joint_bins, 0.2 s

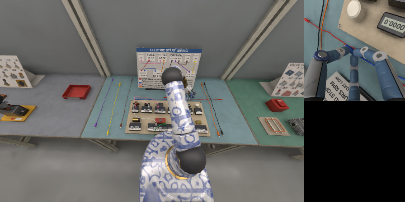R joints -15 61 -32 84 -10 45 -74, 565 -197 46, -12 -57 -82, 18 80 -58, 7, tips 0 -20 146, 9 1 143, -6 3 142. Torso joints 577. Base. Head 0 55. Camera 12 151 770, 57 0 -82, 0 -100 0

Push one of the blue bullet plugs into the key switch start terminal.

128 128 128 128 128 128 128 0 128 130 128 128 128 128 128 128 128 128 128 128 128 128 128
